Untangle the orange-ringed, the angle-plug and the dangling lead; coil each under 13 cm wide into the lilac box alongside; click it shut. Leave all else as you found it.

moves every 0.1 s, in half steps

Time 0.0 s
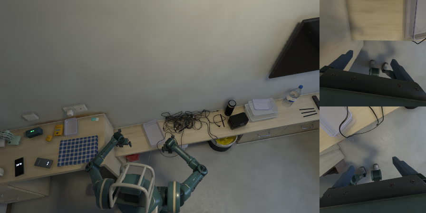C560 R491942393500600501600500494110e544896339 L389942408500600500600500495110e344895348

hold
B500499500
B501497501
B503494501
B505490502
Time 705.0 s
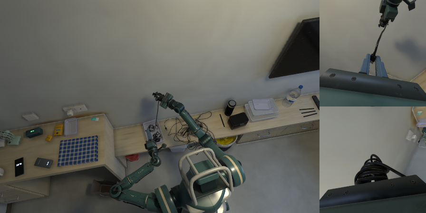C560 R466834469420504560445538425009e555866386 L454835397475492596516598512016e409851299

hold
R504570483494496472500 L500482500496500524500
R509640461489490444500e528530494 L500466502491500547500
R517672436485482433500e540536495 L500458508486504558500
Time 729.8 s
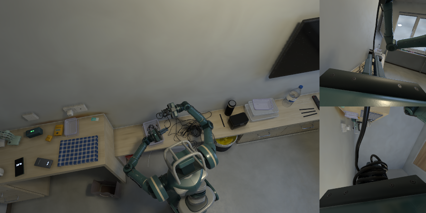C560 R473858438407492464531535412009e570919439 L485932442587479544545500411006e409924351

R500486500
R502486500
R502486500
R500500500 L500500500500500500500
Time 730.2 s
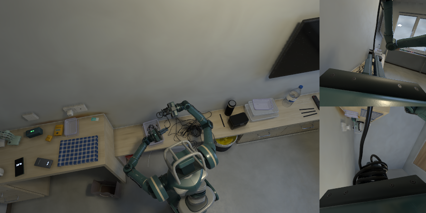C560 R473855438407492464531535412009e570917439 L485932442587479544545500411006e409924351

hold
hold
hold
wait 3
R500496500
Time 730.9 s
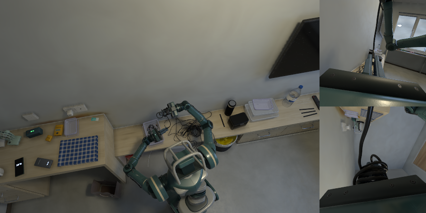C560 R473856438407491464531535412009e570918439 L485932442587479544545500411006e409925351

R500492500
R500488500
R502486500
R502486500
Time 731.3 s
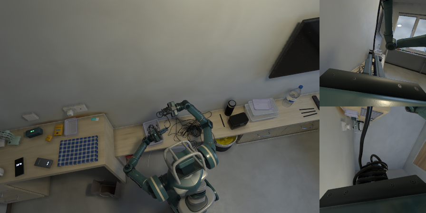C560 R473854438407492464531535412009e569916440 L485932442587478544546500411006e409925351

R502486500
R500486500
R500486500
R500486500
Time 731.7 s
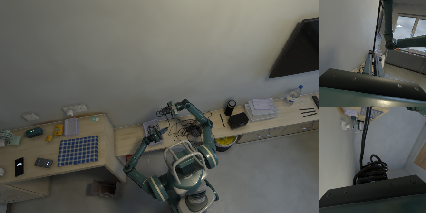C560 R474852438407492464531535411009e569915440 L485931442587477544546500411006e409925351

R500500500500500500500 L500500500500500500500
hold
R500502500502500500500
hold
